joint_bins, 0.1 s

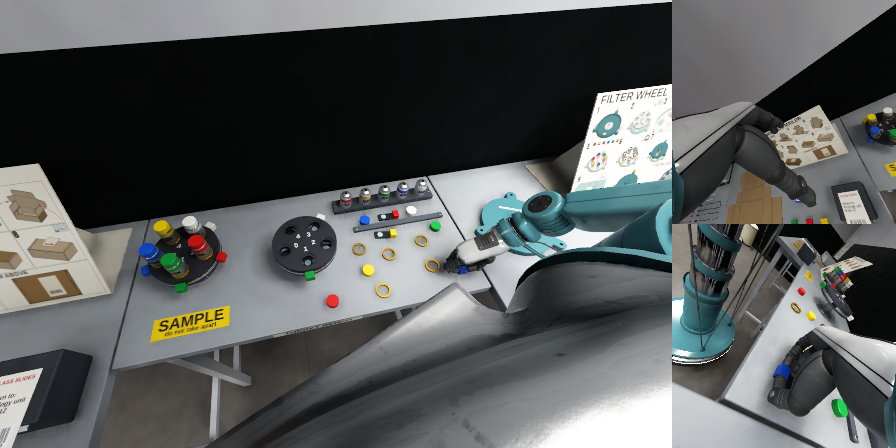R joints 95 104 -144 102 137 -35 -110, 192 -449 1, 0 0 -100, 45 89 0, 7, tips 18 31 106, 19 61 108, 7 44 71. L joints 108 58 -50 97 80 -112 33, 446 351 529, 0 0 -100, -100 0 0, 96, tips 15 12 123, 21 -106 124, 4 -106 125. Torso joints 391. Base. Head -31 54. Camera 105 -38 588, 51 -31 -81, -52 -85 0

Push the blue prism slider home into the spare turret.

123 131 137 132 122 125 134 0 128 128 128 128 128 128 128 128 128 128 128 128 128 128 128 128 255 128 128 128 128 128 128 128 128 128 128 128 128 128 128 128
